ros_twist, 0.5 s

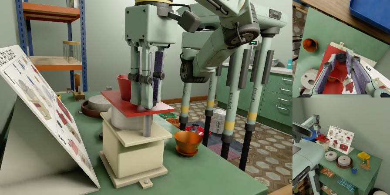R 740 309 1044, 0 0 -100, 98 21 0, 28. Base. Camera 965 590 1135, -60 -76 -26, -79 61 5

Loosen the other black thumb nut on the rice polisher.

twist: {linear: {x: 0.000, y: 0.000, z: 0.000}, angular: {x: 0.00, y: 0.00, z: 1.98}}
gripper: {position: 0.018}
cmd_vel: {linear: {x: 0.000, y: 0.000}, angular: {z: 0.000}}
